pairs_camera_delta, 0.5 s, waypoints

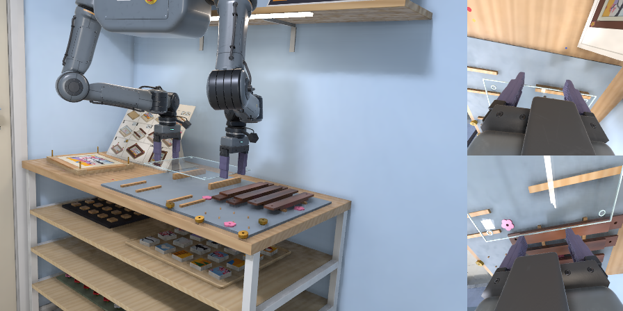R -2 58 1430, -7 98 18, 64 -10 77, 80. L -254 4 1633, -5 98 18, 63 -11 77, 80. Base. Camera 402, 6 -98 -18

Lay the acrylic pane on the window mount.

R: position x=-5 y=-2 z=+4 rotation rx=+0.9 ry=-0.2 rz=+1.0 grip=-1 | L: position x=+5 y=-1 z=-5 rotation rx=-0.8 ry=+0.0 rz=-0.8 grip=-1 | base forward=-5 left=+12 turn_left=+0.0
